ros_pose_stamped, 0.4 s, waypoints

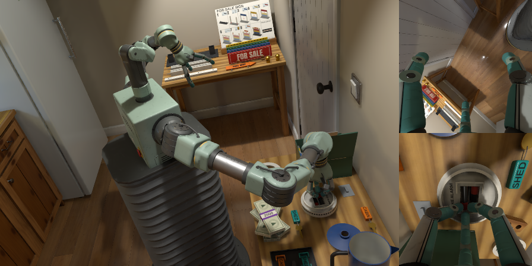R 458 -414 872, -1 0 -100, -57 82 0, 11, tips 0 -14 146, 12 6 146, -12 7 147. L 361 298 1165, 43 -8 -90, -75 -59 -30, 142, tips 0 82 147, 71 -41 147, -71 -41 147. Base. Camera -194 -1194 1940, 25 78 -58, 88 -44 -21
right_pose: {position: {x: 0.4576, y: -0.4137, z: 0.8718}, orientation: {x: 0.300, y: -0.954, z: 0.000, w: 0.004}}
right_gripper: {position: 0.0109}
right_thumb: {thumb_x: 0.0000, thumb_y: -0.0135, thumb_z: 0.1464}
right_index: {index_x: 0.0118, index_y: 0.0064, index_z: 0.1462}
right_middle: {middle_x: -0.0116, middle_y: 0.0066, middle_z: 0.1466}
left_pose: {position: {x: 0.3611, y: 0.2978, z: 1.1646}, orientation: {x: -0.866, y: 0.448, z: -0.212, w: 0.065}}
left_gripper: {position: 0.1421}
left_thumb: {thumb_x: 0.0000, thumb_y: 0.0820, thumb_z: 0.1466}
left_index: {index_x: 0.0711, index_y: -0.0411, index_z: 0.1465}
left_middle: {middle_x: -0.0711, middle_y: -0.0410, middle_z: 0.1465}
base: {forward: 0.0000, left: 0.0000, turn_left: 0.000}

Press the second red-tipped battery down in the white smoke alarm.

right_pose: {position: {x: 0.4576, y: -0.4133, z: 0.8878}, orientation: {x: 0.300, y: -0.954, z: 0.001, w: 0.004}}
right_gripper: {position: 0.0295}
right_thumb: {thumb_x: 0.0000, thumb_y: -0.0225, thumb_z: 0.1464}
right_index: {index_x: 0.0198, index_y: 0.0114, index_z: 0.1462}
right_middle: {middle_x: -0.0196, middle_y: 0.0116, middle_z: 0.1466}
base: {forward: 0.0000, left: 0.0001, turn_left: 0.000}
